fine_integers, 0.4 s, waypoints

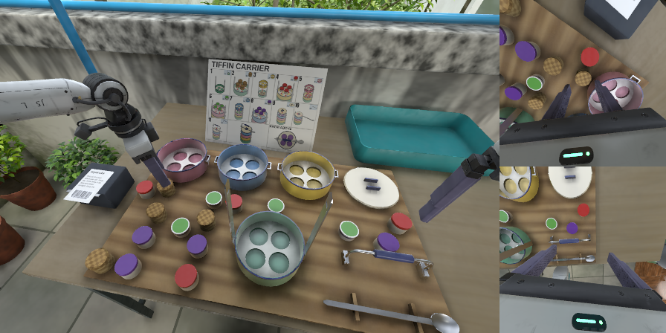R 362 -344 225, 0 0 -100, -26 -97 0, 128. L 521 306 95, 7 -10 -99, 80 60 0, 60. Base. Camera 150 9 547, 69 8 -72, 11 -99 0
36183,-34371,22465,31133,-4055,17,12800,52050,30607,9531,13563,27132,-820,6020,0,0,0

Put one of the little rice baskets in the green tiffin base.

36171,-34360,22460,31130,-4052,16,12800,52205,30977,8107,9999,28335,-754,6020,-1,1,-1
